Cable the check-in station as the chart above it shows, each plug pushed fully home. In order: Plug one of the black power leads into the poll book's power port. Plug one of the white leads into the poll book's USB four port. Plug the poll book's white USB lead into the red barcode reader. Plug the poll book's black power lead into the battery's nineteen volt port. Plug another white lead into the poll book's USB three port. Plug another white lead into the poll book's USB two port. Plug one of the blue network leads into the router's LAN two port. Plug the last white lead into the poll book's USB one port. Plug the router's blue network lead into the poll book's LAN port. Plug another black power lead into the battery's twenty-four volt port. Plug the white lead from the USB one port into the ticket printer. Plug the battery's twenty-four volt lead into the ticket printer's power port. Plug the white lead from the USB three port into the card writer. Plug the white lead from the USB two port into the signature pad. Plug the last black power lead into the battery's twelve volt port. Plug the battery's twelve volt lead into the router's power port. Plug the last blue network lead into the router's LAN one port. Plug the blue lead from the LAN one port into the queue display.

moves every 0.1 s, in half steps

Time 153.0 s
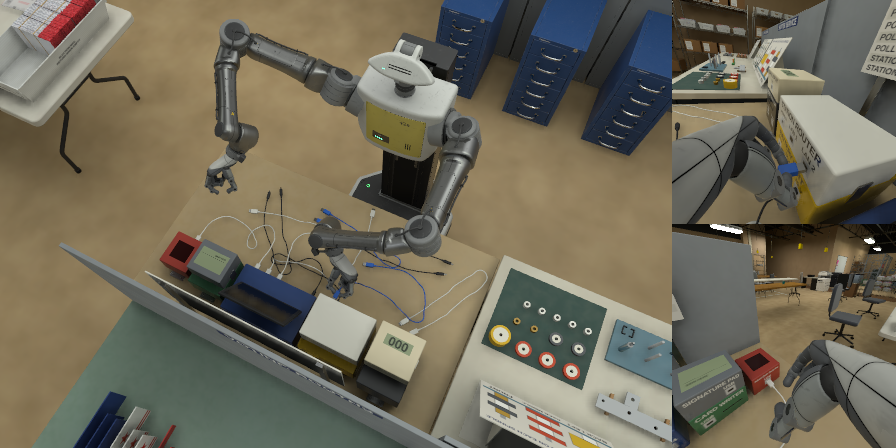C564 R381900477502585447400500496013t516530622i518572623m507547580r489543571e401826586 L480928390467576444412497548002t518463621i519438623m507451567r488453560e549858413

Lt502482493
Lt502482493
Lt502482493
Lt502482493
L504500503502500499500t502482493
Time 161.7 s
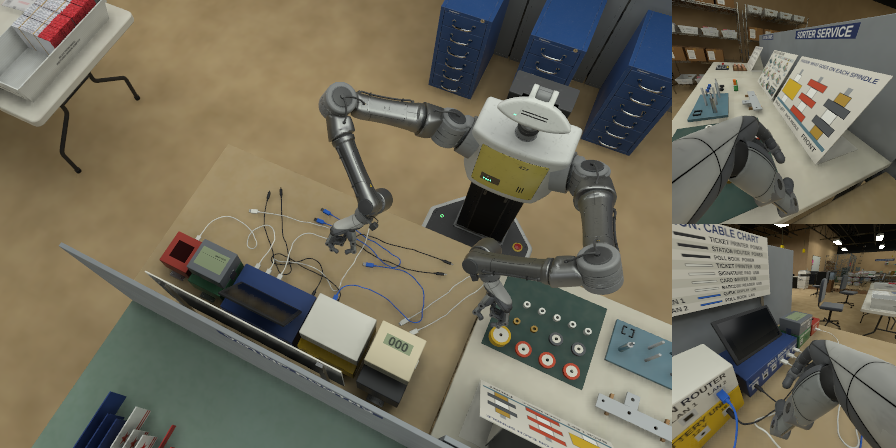C564 R488908418490583445402500518009t517533621i518569623m507547580r489543570e488820511 L600907356463579451418497557012t516469622i518429623m507453580r489457571e654818369

R603548421496538502500r500500501e524512270 L614486451503516496500
R605550420495538503500e544536278 L617486452503516496500
R605550420495538503500e562552296 L617488452502516495500
R607552419496538502500e574564319 L619488451502518495500
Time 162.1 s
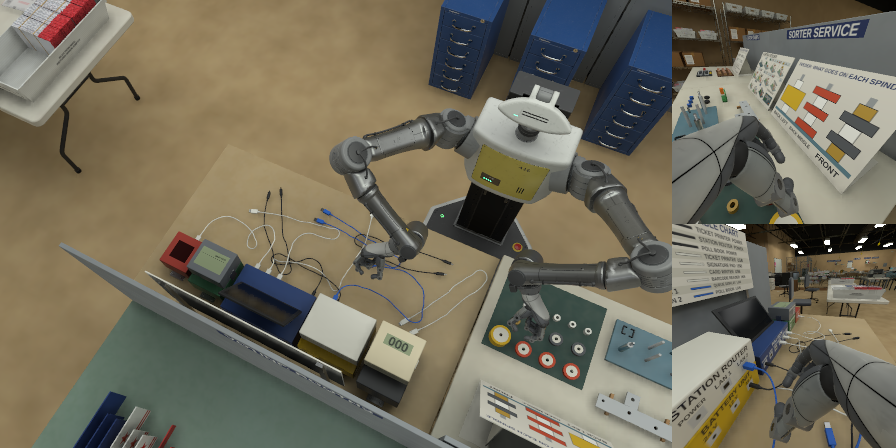C564 R508919401473581448411500545013t516530622i518571623m507547580r489543571e496826465 L625905346460581457426499567012t516469622i518429623m507453580r489457571e685813368

R607550419496538502500e587574339 L618488449503518496500
R605552420495538503500 L618486449503516496500
R601554422495536503500e610574374 L617488452502516495500e657512562
R598558424495536503500e625566389 L613488452502516495500e646520572
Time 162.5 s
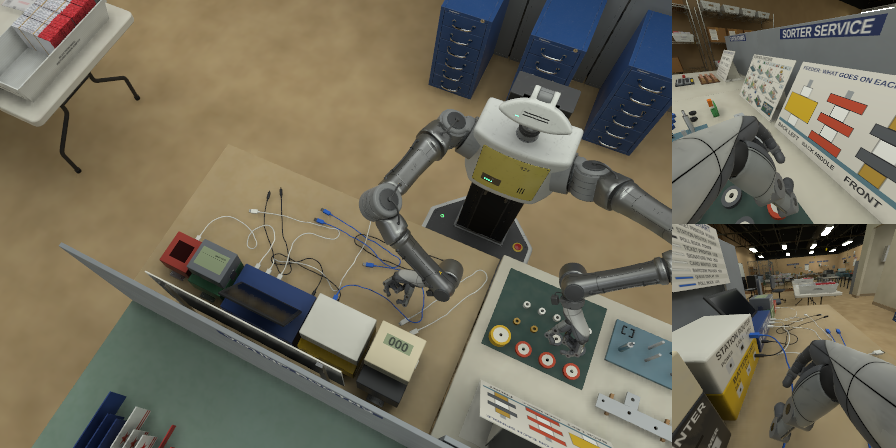C564 R530931383458579455427500569013t516530622i518571623m507547580r489543571e517842434 L650903335457583465436499576012t516469622i518429623m507453580r489457571e721814379

R594560426496536502500e635562404 L609488454503516496500e639538579
R584558433496532502500e625568428 L600488459501516497500e617548576
R571552442496526502500 L587488463500514496500e589544566
R554546453496516502500 L568488471500510496500e564536552
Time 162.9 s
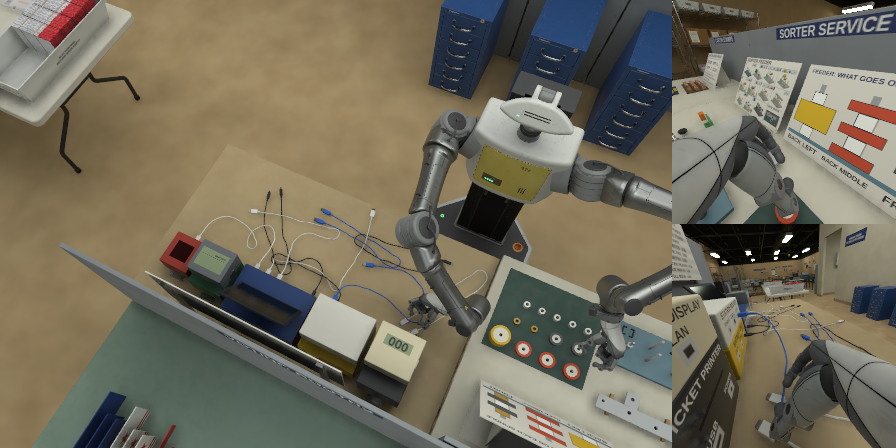C564 R547943370446577466446499584013t516530622i518571623m507547580r489543571e543856417 L670901326455585471444500583012t516469622i518429623m507453580r489457571e748822395

R539536466496508500500 L552490479499508498500e541524539
R520520483 L530494489
hold
R496498500
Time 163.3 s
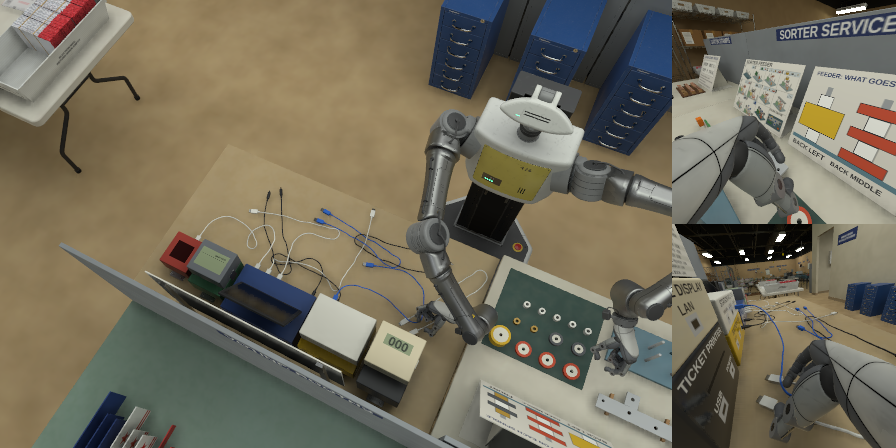C564 R552947366445577466448500585013t516530622i518571623m507547580r489543571e552863415 L676900323455585472447500585012t516469622i518429623m507453580r489457571e754826401

R496498500500498500500
hold
R499498503
hold
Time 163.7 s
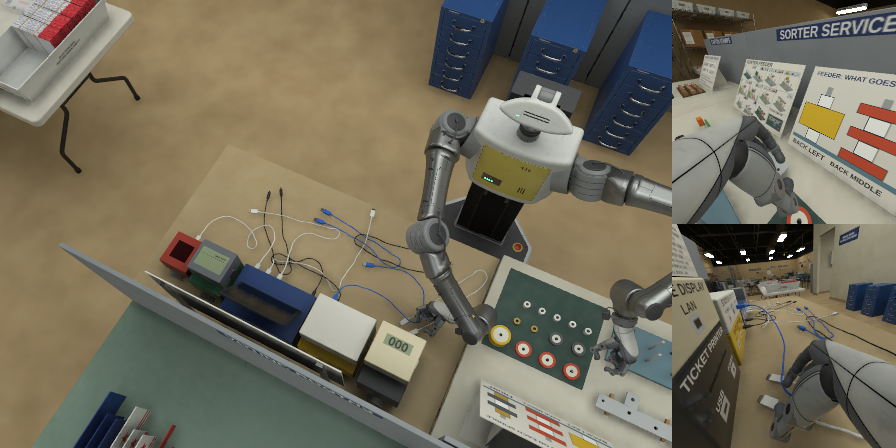C564 R552947366445577466447500585013t516530622i518571623m507547580r489543571e552863415 L676900323455585471446500584012t516469622i518429623m507453580r489457571e754826401

hold
R496498505 L497496504
R493498504 L495496507
hold
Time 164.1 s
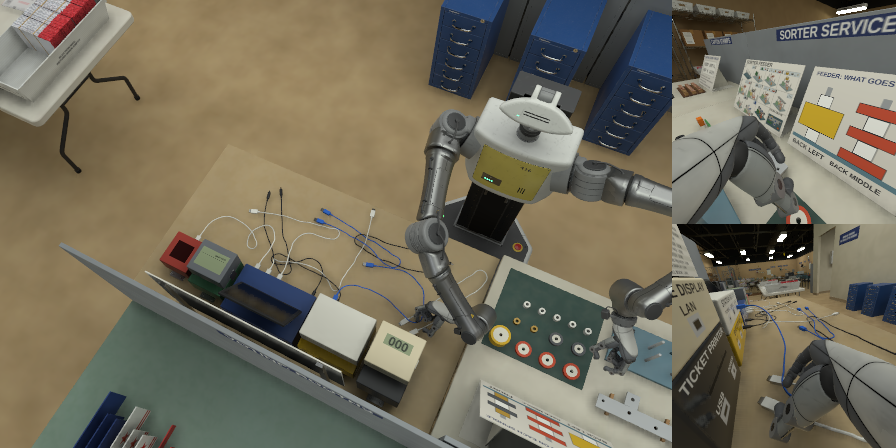C564 R551947366445577466447500585013t516530622i518571623m507547580r489543571e551863415 L675900324455585471446500584012t516469622i518429623m507453580r489457571e754826401

L497496504
hold
hold
R488516495
R480534488500502500500
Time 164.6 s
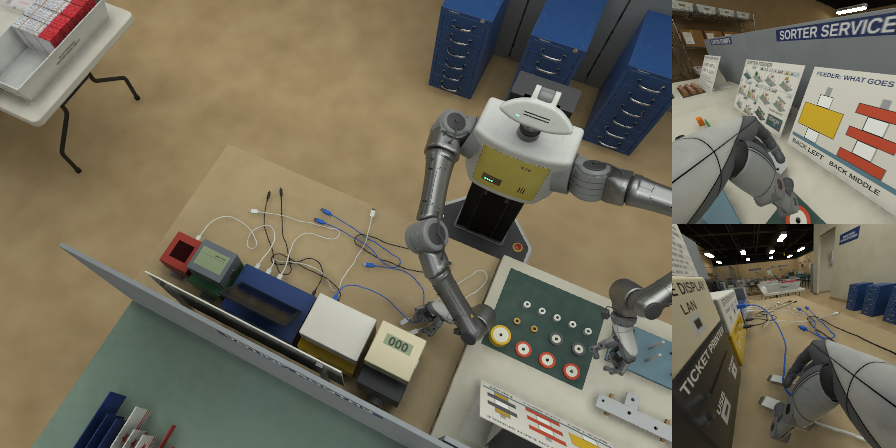C564 R550948365445577466447500585013t516530622i518571623m507547580r489543571e551864415 L675900324455585471446500584012t516469622i518429623m507453580r489457571e754826401

R481536490
R491528496
R497514499
R499502503
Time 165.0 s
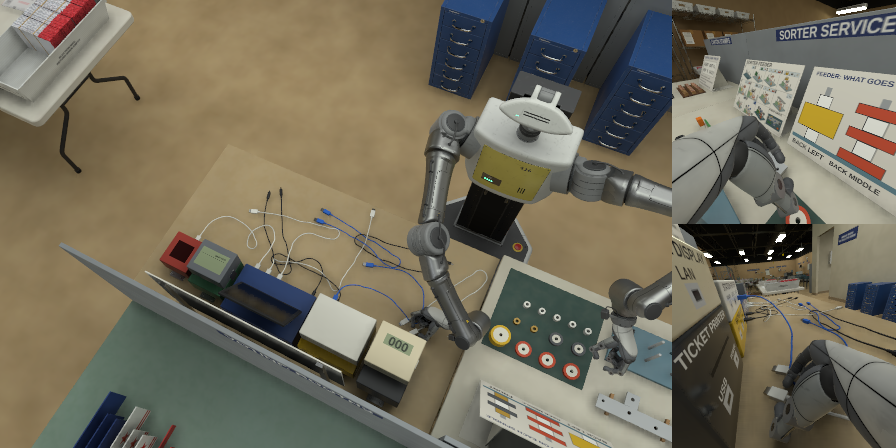C564 R547954363445577467448499585013t516530622i518571623m507547580r489543571e553869415 L675900324455585471446500584012t516469622i518429623m507453580r489457571e754826401

hold
hold
Ri499501500
Rt501503500i500498500
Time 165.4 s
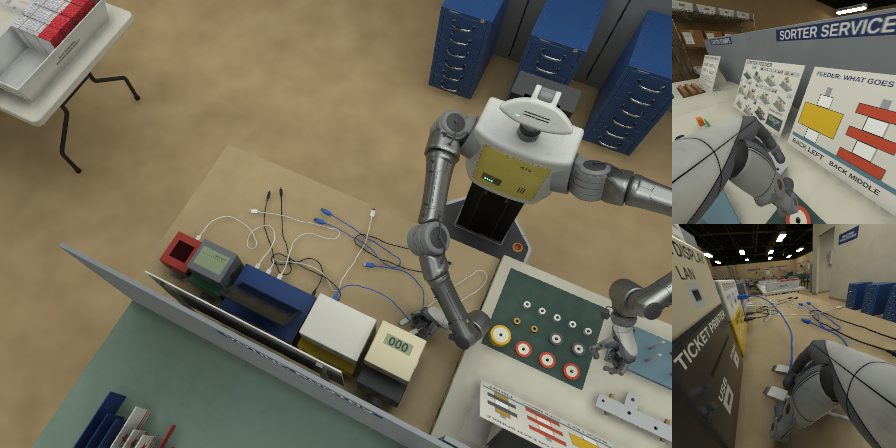C564 R547954363445577467448499585013t516530622i518571623m507547580r489543571e553869415 L675900324455585471446500584012t516469622i518429623m507453580r489457571e754826401

R497502504t501505500i500495500
R497504504t501505500
Rt501505500i501495500
Rt501505500i501495500
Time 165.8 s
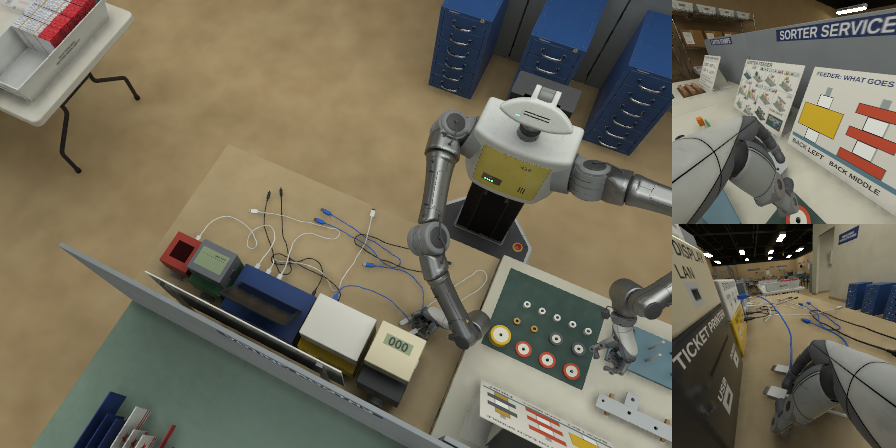C564 R547954363445577467448499585005t517536622i518567624m507547580r489543571e553869415 L675900324455585471446500584012t516469622i518429623m507453580r489457571e754826401

Rt500501500i500499500
Rt501506498i501493497m500500498r500501499
Rt501511496i502489495m500500496r500500497
Rt501514496i502486494r500500497
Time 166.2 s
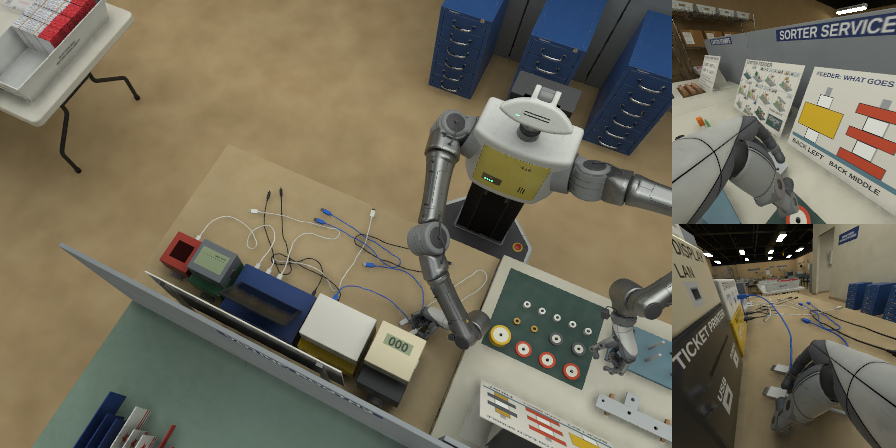C564 R547955363445577467448499585003t517537622i519565624m507547577r489544569e553870415 L675900324455585471446500584012t516469622i518429623m507453580r489457571e753826401

Rt501513496m500500497r500500497
R498490501497498499500t501513496m500500497r500500497
R498468501498496501500t501513495m500500497r500500497
R495448516498490501500t501513495m500500497r500501497
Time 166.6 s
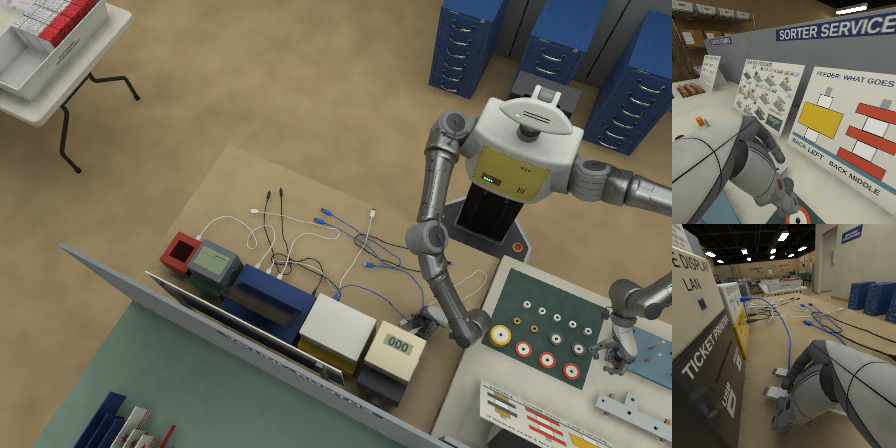C564 R547951363446577465445500584002t518537622i518565624m507547574r489544566e552867415 L675900323455585472446500584012t516469622i518429623m507453580r489457571e754826401

R489436544500482500500t501509497i502491496m500500497r500501497
R480448574500474500500t501508498i502492497m500500497r500501497
R472474601500472500500t501509497i502491496m500500497r500501497
R472508601500472500500t501511496i501489495m500501497
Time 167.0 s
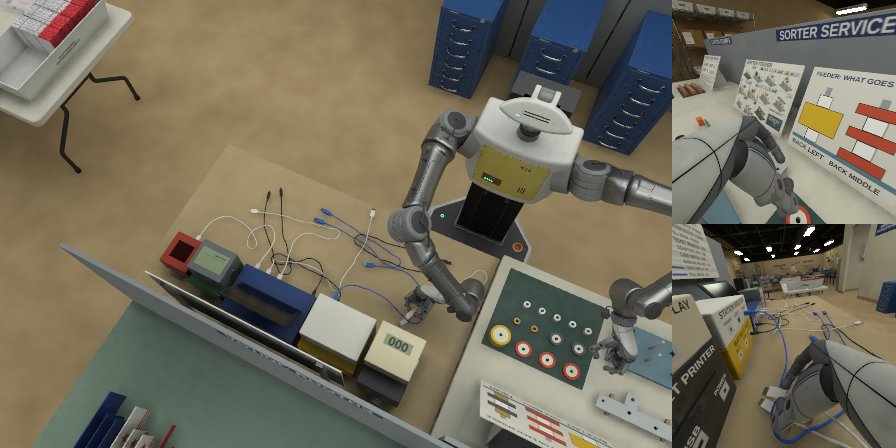C564 R543943379454576454430501571003t517537622i519565624m507547570r489545562e537852420 L675900324455585471447500584012t516469622i518429623m507453580r489457571e754826401

R480540574502476499500t501512496i501488495r500501498
R490554541503484501500t501513496i502487494m500501498r500501499
R498550517503492501500t501513496m500501499
R498534505t501513495
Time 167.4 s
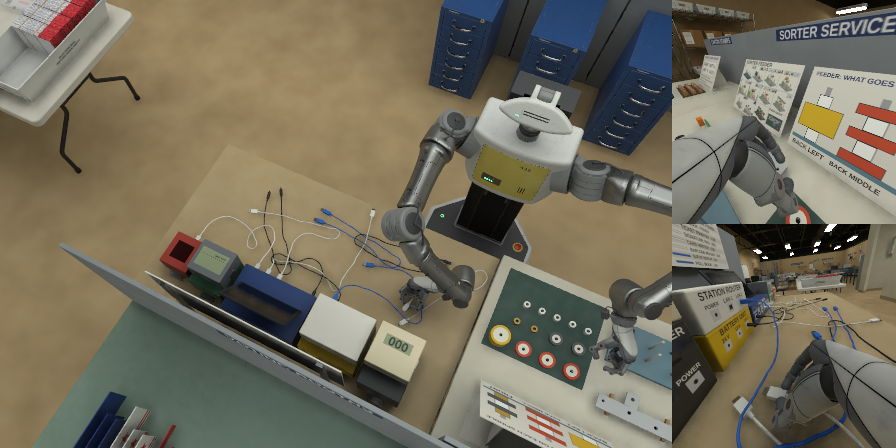C564 R542953386459577450423500563003t517537622i518565624m507549567r489546560e533855422 L675900323455585472446500584012t516469622i518429623m507453580r489457571e754826401

R497514504t501509497i502491496
Rt500506498i501494497
R500498504
hold
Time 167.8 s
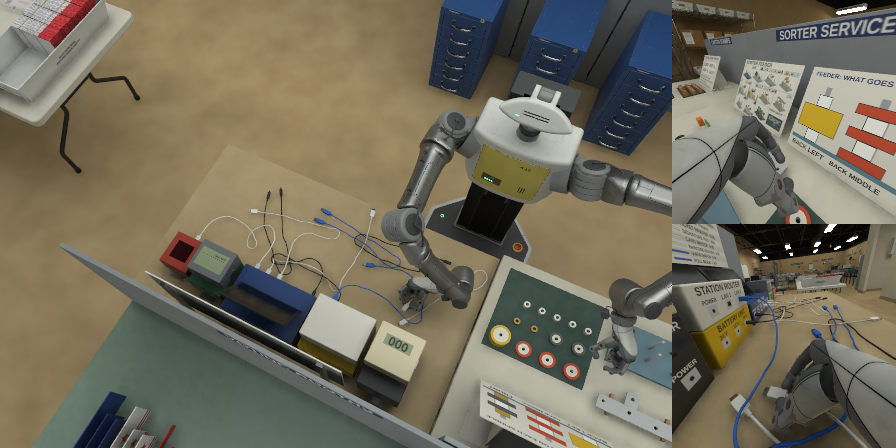C564 R541954387459577450423500563004t517537622i518566624m507549567r489546560e533856422 L675900324455585471446500584012t516469622i518429623m507453580r489457571e754826401

R501500502500498500500t500503499i500496499
Rt500501500i500499500
R499498503t500499500i500501500
hold
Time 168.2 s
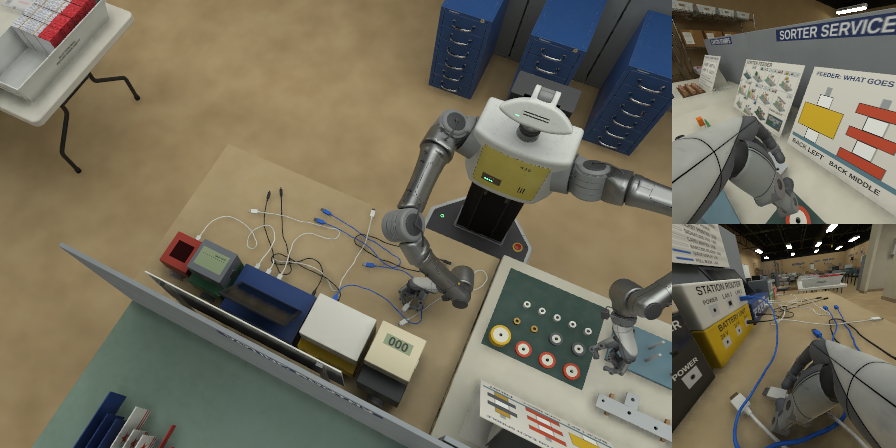C564 R542954387460577450422500563006t517536623i518567624m507549567r489546560e533856422 L675900324455585471446500584012t516469622i518429623m507453580r489457571e754826401

Rt500499500i500501500
Rt500499500i500501500
Rt499495500i500505500m500500501
Rt499494499i499505499m500499506r500498505
